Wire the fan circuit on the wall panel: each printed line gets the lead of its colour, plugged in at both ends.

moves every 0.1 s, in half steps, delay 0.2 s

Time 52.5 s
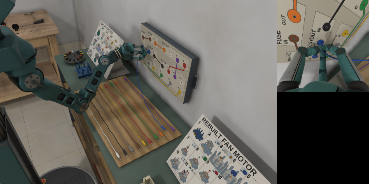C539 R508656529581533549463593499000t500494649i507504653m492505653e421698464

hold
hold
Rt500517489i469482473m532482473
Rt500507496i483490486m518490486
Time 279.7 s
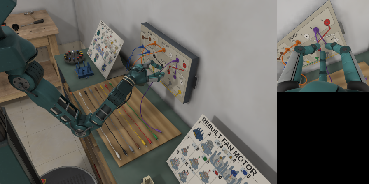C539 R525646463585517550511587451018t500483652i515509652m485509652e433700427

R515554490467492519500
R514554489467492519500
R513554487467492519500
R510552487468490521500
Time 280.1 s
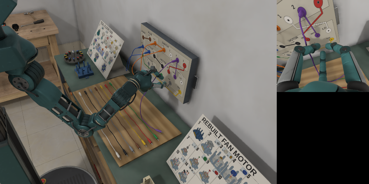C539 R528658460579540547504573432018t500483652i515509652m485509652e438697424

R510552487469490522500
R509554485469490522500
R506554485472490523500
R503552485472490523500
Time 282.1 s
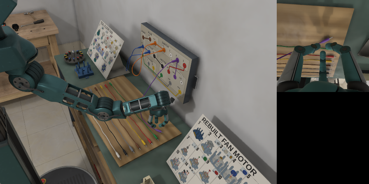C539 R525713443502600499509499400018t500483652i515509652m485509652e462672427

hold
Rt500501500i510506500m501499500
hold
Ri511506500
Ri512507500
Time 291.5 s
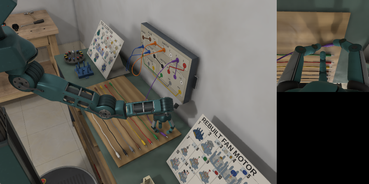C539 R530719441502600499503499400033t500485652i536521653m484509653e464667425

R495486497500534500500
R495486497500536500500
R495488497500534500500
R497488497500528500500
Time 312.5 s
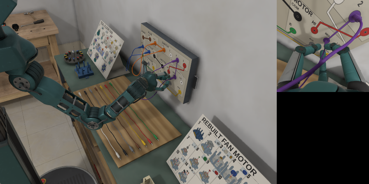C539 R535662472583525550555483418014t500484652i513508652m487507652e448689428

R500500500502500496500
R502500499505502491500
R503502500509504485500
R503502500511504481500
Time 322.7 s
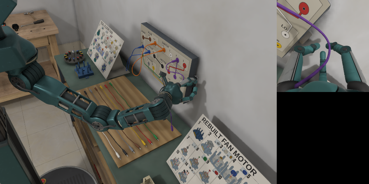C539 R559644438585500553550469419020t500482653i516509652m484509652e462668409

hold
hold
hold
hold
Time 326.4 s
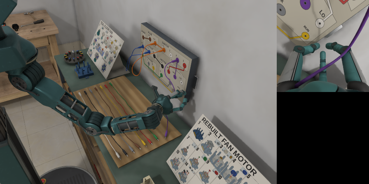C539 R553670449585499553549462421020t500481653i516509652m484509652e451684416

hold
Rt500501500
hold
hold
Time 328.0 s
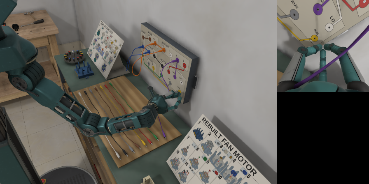C539 R548674454585500553548459422004t500490652i509505652m491505652e446690419

R478518523497500500500
R481516518497500500500
R489510512
Rt500507496i490494494m509495494
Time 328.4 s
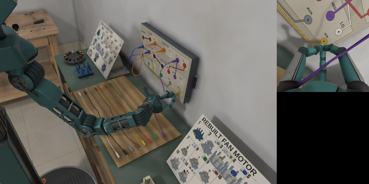C539 R543679459585500553547458423000t500493651i506504650m494504650e441695422

R500500500i491495495
Rm509495495
hold
Rt500506497
hold
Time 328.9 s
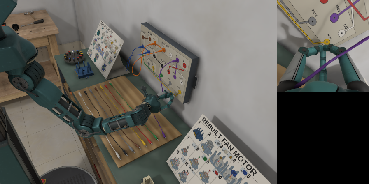C539 R541680461585500553548457423000t500492651i506504651m494504651e439696423

Ri492495495m508495495
R499500498m507496496
R494498492t500505497i493496496
R489498486
R485496481
R484496480
R485496479t500506497
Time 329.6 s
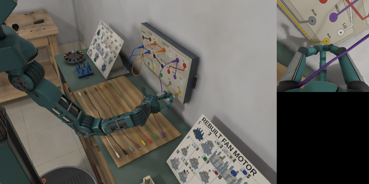C539 R540680459585500553548457423000t500492651i506504651m494504651e438697422

R488498482i492495495m508495495
R492498491
R497500497
hold
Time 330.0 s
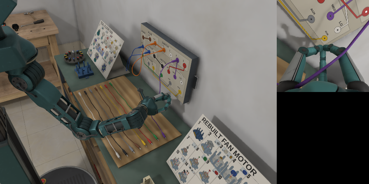C539 R537679455585500553548457423000t500492651i506504651m494504651e436698420

hold
hold
hold
hold
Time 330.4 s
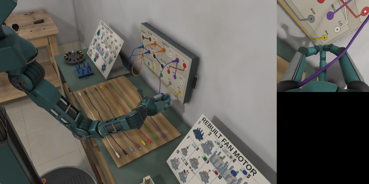C539 R537679455585500553548457423000t500492651i506504651m494504651e436698420

Rt500512493i503502500m497502500
hold
Rt500512493i503502500m497502500
Rt500512492i503502500m497502500
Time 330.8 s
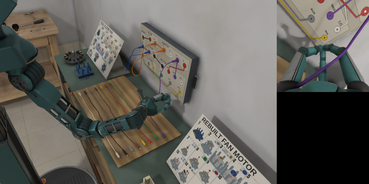C539 R537679455585500553548457423000t500494650i508505651m492505651e436698420

Rt500511492i503502500m497502500
Rt500511492i503502500m497502500
Rt500510491i503502500m497502500
Rt500510491i503502500m497502500
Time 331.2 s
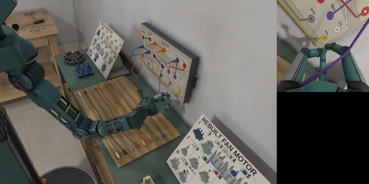C539 R537679455585500553548457423008t500506642i513508651m487508651e436698420

Rt500509490i504502500m496502500
Rt500508489i504502500m496502500
Rt500505495i504503501m496503501
Rt500502497i505503501m495503501
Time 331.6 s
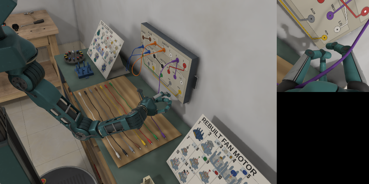C539 R537679455585500553548457423022t500518631i517510651m483510651e436698420

Rt500501498i505503501m495503501
Rt500500499
Rt500501498
Rt500496502
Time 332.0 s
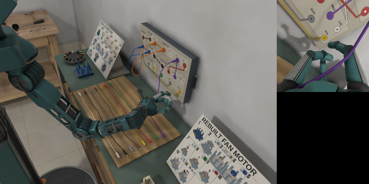C539 R537679455585500553548457423033t500522625i522513652m478513652e436698420

Rt500495504
Rt500496502
Rt500496502
Rt500492509
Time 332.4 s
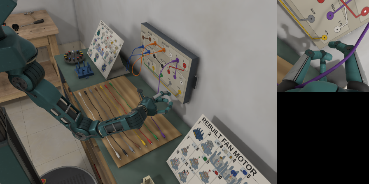C539 R537679455585500553548457423032t500518628i523514653m477514653e436698420

Rt500491510
Rt500491510
Rt500490509
Rt500490509
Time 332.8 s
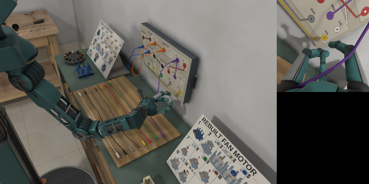C539 R537679455585500553548457423026t500510636i524514653m476514653e436698420

Rt500489508
Rt500489507
Rt500488507
Rt500488506
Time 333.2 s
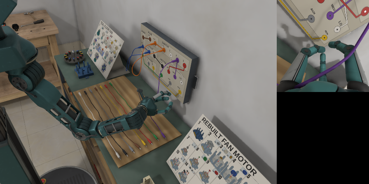C539 R537679455585500553548457423022t500497647i524514653m476514653e436698420

Rt500487506
Rt500490503
Rt500490503
Rt500489503
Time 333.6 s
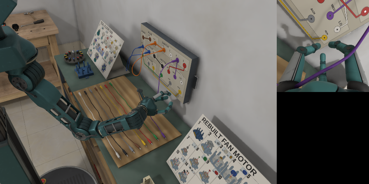C539 R537679455585500553548457423032t500482656i524514653m476514653e436698420

Rt500489502
Rt500489502
Rt500489502
Rt500489501
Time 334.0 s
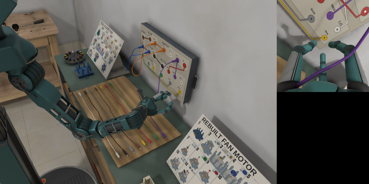C539 R537679455585500553548457423040t500469659i524514653m476514653e436698420

Rt500489501
Rt500489500
Rt500489500
Rt500489500
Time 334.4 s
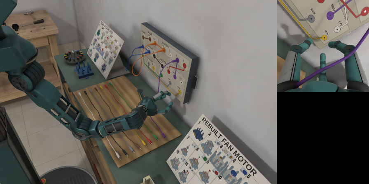C539 R537679455585500553548457423049t500455660i524514653m476514653e436698420

Rt500489499
Rt500489499
Rt500497498
Rt500498498
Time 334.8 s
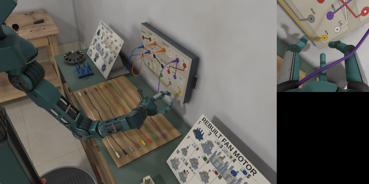C539 R537679455585500553548457423059t500442660i524514653m476514653e436698420

Rt500489498
Rt500489498
Rt500489498
Rt500489497
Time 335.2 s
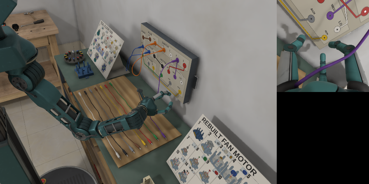C539 R537679455585500553548457423065t500433658i524514653m476514653e436698420

Rt500489497
Rt500490497
Rt500491497
Rt500493497
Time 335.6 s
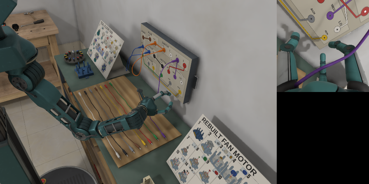C539 R537679455585500553548457423073t500419655i524514653m476514653e436698420

Rt500494497
hold
hold
Rt500499500
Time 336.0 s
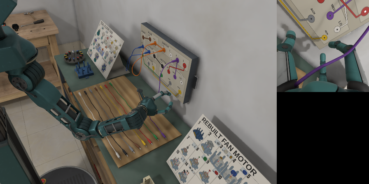C539 R537679455585500553548457423079t500411651i524514653m476514653e436698420

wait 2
Rt500499499
Rt500508503
Rt500512505
Rt500514505
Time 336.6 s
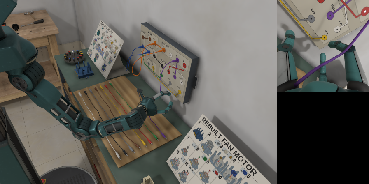C539 R537679455585500553548457423080t500409651i524514653m476514653e436698420

Rt500514504
Rt500514504
Rt500514503
Rt500514502
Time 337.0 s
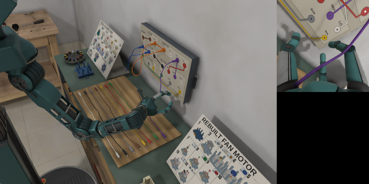C539 R537679455585500553548457423070t500425656i524514653m476514653e436698420

Rt500515502
Rt500515501
Rt500515500
Rt500514499
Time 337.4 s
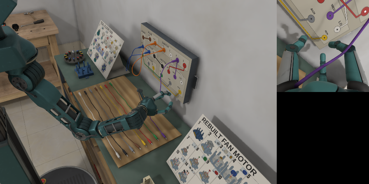C539 R537679455585500553548457423058t500443660i524514653m476514653e436698420

Rt500514499
Rt500514498
R502500499501500502500t500514497
R503502495507500505500t500514497
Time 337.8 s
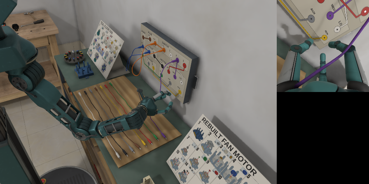C539 R537679455585500553548457423046t500461659i524514653m476514653e436698420

R507504489513502510500t500514496
R510506484520504515500t500513495
R511508481524506517500t500513495
R511510481525506518500t500513494
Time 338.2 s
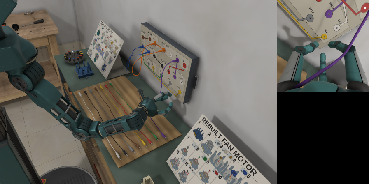C539 R537680454585500552548462421034t500479656i524514653m476514653e436698420

R512510483526506520500t500512493
R512508483525504518500t500512493
R510510484525504518500t500511493
R509512485524506520500t500509494
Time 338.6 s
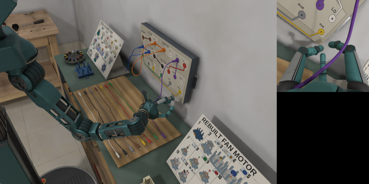C539 R540681450587502549549484414023t500496648i524514653m476514653e436698418

R509510485524506520500t500509494
R506510485525504518500t500508495
R507510487525504518500t500508492
R507512487525506518500t500501498
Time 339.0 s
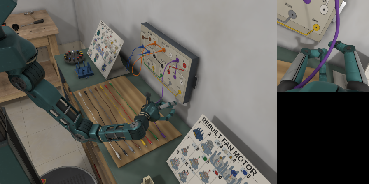C539 R542684446588505546546506411025t500508641i524514653m476514653e436698417

R507510487525506518500
R506512488526506520500t500498501
R505510491525506518500
R505510491524504520500
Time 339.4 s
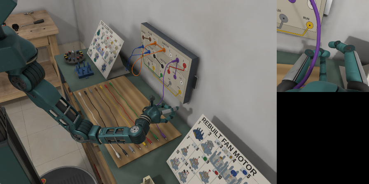C539 R543686443589508545541529413028t500513636i524514653m476514653e436698417

R505508491524504520500t500500499
R504508492525506518500t500501499
R504510492525506518500t500501499
R503508495525506518500t500501498
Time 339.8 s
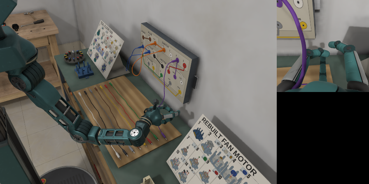C539 R544688441589513544532549419028t500513636i524514653m476514653e435698417

R502508493525506518500
R501508494525504518500t500501498
R503506495522504518500t500502498
R502506496520504515500t500502498
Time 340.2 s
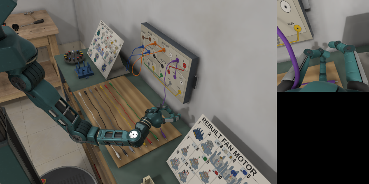C539 R545690440589516542521567429029t500514633i524514653m476514653e433699417

R500504497514504511500t500502498
Rt500501499
R500500500503500500500t500499500
R500500500
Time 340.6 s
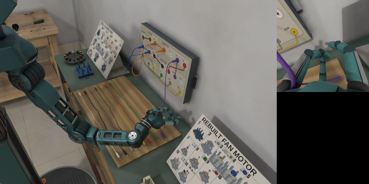C539 R545692439588520543512579440030t500516631i524514653m476514653e432700418

Rt500498500
hold
Rt500500499
Rt500501498
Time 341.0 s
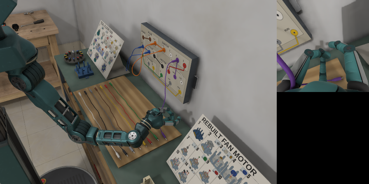C539 R545692439588519543511580441030t500515631i524514653m476514653e432700418

hold
Rt500507494
Rt500507493
Rt500507493
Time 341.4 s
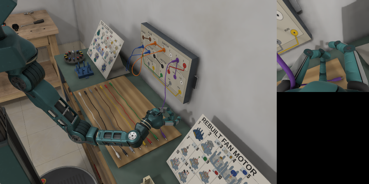C539 R545692439588519543511580441030t500515629i524514653m476514653e432700418

Rt500504495
Rt500502496
Rt500502497
Rt500501497
